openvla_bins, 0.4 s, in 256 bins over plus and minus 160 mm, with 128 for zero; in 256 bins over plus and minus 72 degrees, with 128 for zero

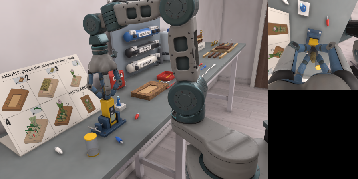R -110 15 789, 8 93 36, 33 32 -89, 28, tips 0 -23 156, 23 0 157, 0 24 156, -24 0 156. Base. Camera 1307, -7 -93 -37

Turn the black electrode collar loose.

128 127 128 128 127 128 59 128 118 131 143 129 133 128 141 132 114 129 132 128 128 128
